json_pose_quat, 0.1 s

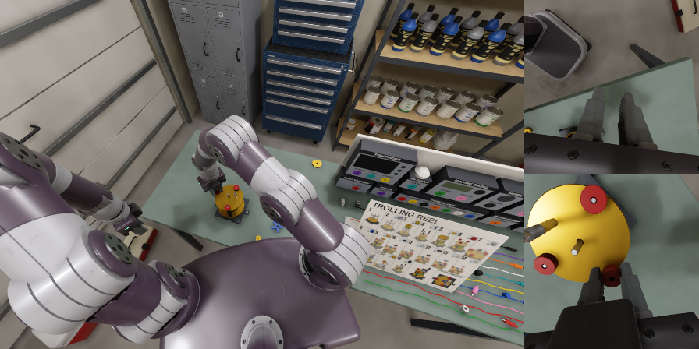R 442 90 148, 0 1 -100, -38 93 0, 24. L 305 341 240, 0 0 -100, 87 50 0, 22. Base. Camera 11 -13 896, 53 -12 -84, -22 -98 0
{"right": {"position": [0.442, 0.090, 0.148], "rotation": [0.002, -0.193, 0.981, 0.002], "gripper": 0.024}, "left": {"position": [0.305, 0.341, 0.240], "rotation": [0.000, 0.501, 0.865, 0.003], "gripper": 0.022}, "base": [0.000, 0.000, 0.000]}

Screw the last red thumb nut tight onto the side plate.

{"right": {"position": [0.441, 0.090, 0.139], "rotation": [0.006, -0.193, 0.981, 0.004], "gripper": 0.001}}
